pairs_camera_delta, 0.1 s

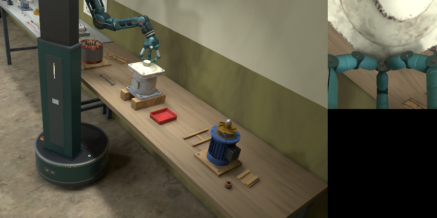R -90 -289 1964, -13 85 51, -88 -34 34, 18, tips 0 -17 136, 15 9 136, -15 9 136. Base. Camera 986, 13 -85 -51

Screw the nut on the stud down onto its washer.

position x=+0 y=-1 z=+0 rotation rx=-0.7 ry=+4.5 rz=+2.7 grip=-1 thumb thumb_x=+0 thumb_y=+1 thumb_z=+0 index index_x=+0 index_y=+0 index_z=+0 middle middle_x=+0 middle_y=+0 middle_z=+0 | base forward=+0 left=+0 turn_left=+0.0
